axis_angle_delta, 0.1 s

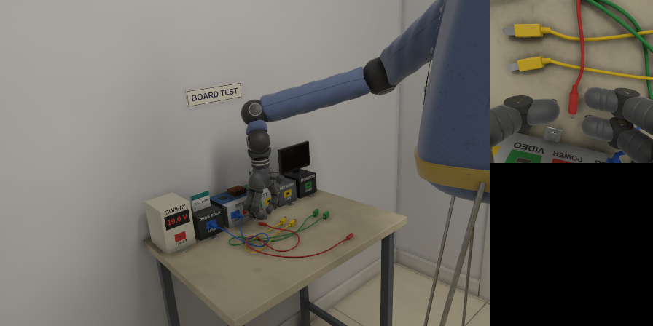R 738 -279 44, 0 -1 -100, 6 100 -1, 22, tips 0 -23 158, 15 21 160, -15 22 160. Base. Camera 53 648 585, 60 -74 -29, -79 -60 -10

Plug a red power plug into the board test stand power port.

position: 0.1 0.1 -0.5; rotation: 0.19 0.00 -0.98 0.3; gripper: 2.2; thumb: 0.0 0.0 0.0; index: 0.0 0.0 0.0; middle: 0.0 0.0 0.0
base: 0.0 0.0 0.0
